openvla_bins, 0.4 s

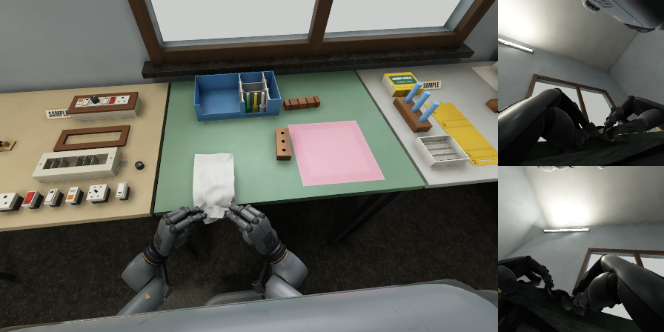R -47 129 606, -75 -47 46, -2 -68 -73, 0, tips 15 38 125, 24 50 125, 6 50 125, -13 41 60. L -129 136 604, 80 -43 42, 2 72 69, 0, tips 17 -37 122, 24 -53 124, 6 -52 124, -13 -42 59. Base. Camera 1362, 0 -57 -83

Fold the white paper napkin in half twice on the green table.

134 129 127 128 127 126 0 128 128 128 128 128 128 128 128 128 128 128 128 122 129 126 128 138 138 0 128 128 128 128 128 128 128 128 128 128 128 128 128 128 128
